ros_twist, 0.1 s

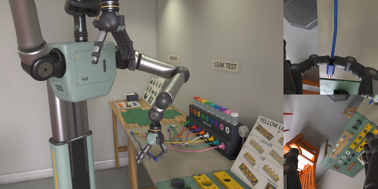R 456 -165 583, 0 0 -100, 0 100 0, 126, tips 0 -75 145, 23 74 147, 0 74 147, -23 74 147. L 335 184 48, -2 -5 -100, 58 81 -5, 3, tips 0 13 128, 23 -89 140, 0 -7 130, -23 -89 140. Base. Camera 1112 -753 628, -66 73 -20, 75 66 -4

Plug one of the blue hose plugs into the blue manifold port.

right_twist: {linear: {x: 0.000, y: 0.000, z: 0.000}, angular: {x: 0.00, y: 0.00, z: 0.00}}
right_gripper: {position: 0.126}
right_thumb: {thumb_x: 0.000, thumb_y: 0.000, thumb_z: 0.000}
right_index: {index_x: 0.000, index_y: 0.000, index_z: 0.000}
right_middle: {middle_x: 0.000, middle_y: 0.000, middle_z: 0.000}
right_ring: {ring_x: 0.000, ring_y: 0.000, ring_z: 0.000}
left_twist: {linear: {x: 0.000, y: -0.001, z: 0.017}, angular: {x: 0.00, y: 0.00, z: 0.00}}
left_gripper: {position: 0.000}
left_thumb: {thumb_x: 0.000, thumb_y: 0.000, thumb_z: 0.000}
left_index: {index_x: 0.000, index_y: 0.000, index_z: 0.000}
left_middle: {middle_x: 0.000, middle_y: 0.000, middle_z: 0.000}
left_ring: {ring_x: 0.000, ring_y: 0.022, ring_z: 0.004}
cmd_vel: {linear: {x: 0.000, y: 0.000}, angular: {z: 0.00}}
